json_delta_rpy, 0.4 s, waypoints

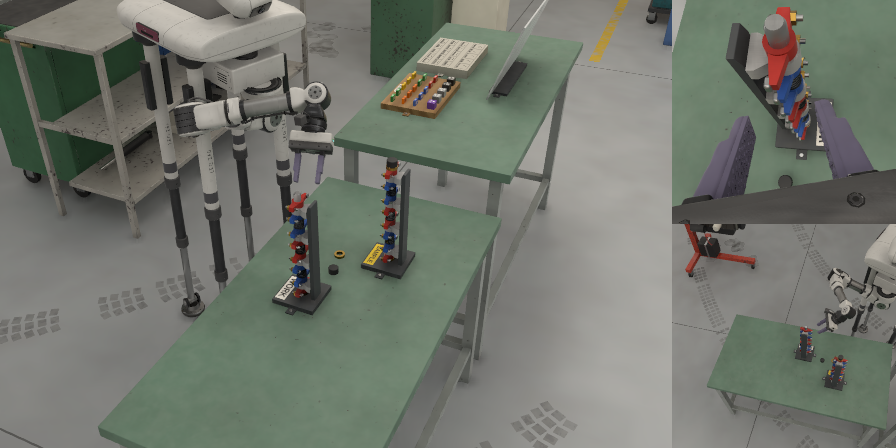R 707 -208 337, 42 -56 -72, -80 -60 0, 47. Base. Camera 1991 -1237 1354, -61 54 -58, 67 74 -2

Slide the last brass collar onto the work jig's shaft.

{"arm": {"position": {"x": 30.7, "y": 53.8, "z": -135.4}, "rotation": {"roll": 6.6, "pitch": 5.0, "yaw": 27.6}}, "base": {"forward": -0.1, "left": -0.1, "turn_left": 0.0}}
